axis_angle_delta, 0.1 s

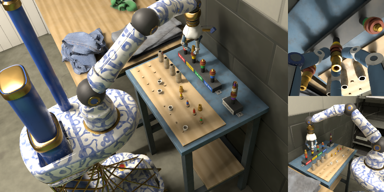R 596 132 105, 0 0 -100, -93 -36 0, 23, tips 0 -20 146, 17 10 147, -17 9 146. Base. Camera 1 -877 1101, 19 65 -74, 89 -43 -14

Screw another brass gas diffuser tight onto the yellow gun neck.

position: 0.0 0.0 0.0; rotation: 0.09 -0.01 -1.00 0.2; gripper: 1.7; thumb: 0.0 0.4 0.0; index: -0.4 -0.2 0.0; middle: 0.3 -0.2 0.0
